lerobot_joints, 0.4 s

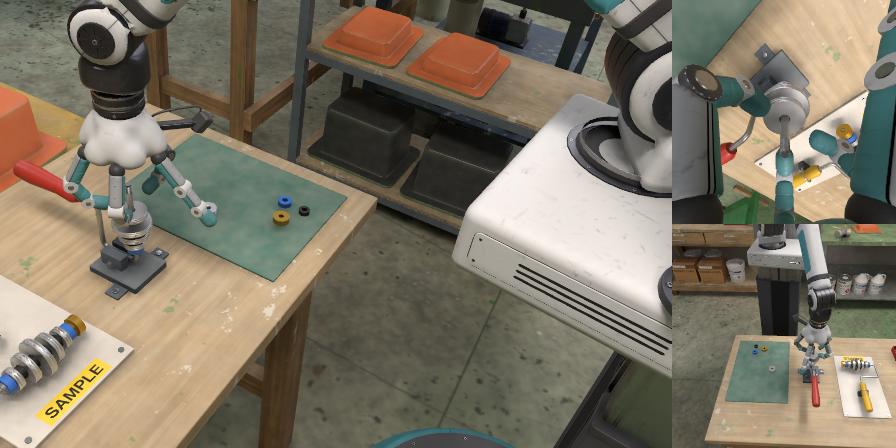R joints -27 47 89 0 44 -64, 588 272 130, 0 0 -100, -3 100 0, 48, tips 0 -32 133, 108 -35 134, 19 26 133, -18 26 133, -111 -36 131. Torso joints 815. Base. Camera 27 708 709, 37 -66 -65, -81 -57 12
{"j1.pos": -27.3, "j2.pos": 47.3, "j3.pos": 89.2, "j4.pos": -0.2, "j5.pos": 43.6, "j6.pos": -64.3, "grip.pos": 30, "thumb_x.pos": 0.0, "thumb_y.pos": -31.7, "thumb_z.pos": 132.8, "index_x.pos": 107.6, "index_y.pos": -34.9, "index_z.pos": 134.0, "middle_x.pos": 18.8, "middle_y.pos": 25.9, "middle_z.pos": 132.8, "ring_x.pos": -18.4, "ring_y.pos": 26.2, "ring_z.pos": 132.8, "little_x.pos": -111.1, "little_y.pos": -36.0, "little_z.pos": 130.8, "t1.pos": 815.2, "forward.pos": 0.0, "left.pos": 0.0, "turn_left.pos": 0.0}

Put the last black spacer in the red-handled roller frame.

{"j1.pos": -27.3, "j2.pos": 46.7, "j3.pos": 89.1, "j4.pos": -0.3, "j5.pos": 44.3, "j6.pos": -65.2, "grip.pos": 26, "thumb_x.pos": 0.0, "thumb_y.pos": -27.7, "thumb_z.pos": 132.8, "index_x.pos": 113.0, "index_y.pos": -36.6, "index_z.pos": 129.5, "middle_x.pos": 15.8, "middle_y.pos": 21.9, "middle_z.pos": 132.8, "ring_x.pos": -16.4, "ring_y.pos": 22.3, "ring_z.pos": 132.8, "little_x.pos": -113.1, "little_y.pos": -37.0, "little_z.pos": 128.8, "t1.pos": 815.2, "forward.pos": 0.1, "left.pos": 0.1, "turn_left.pos": 0.0}
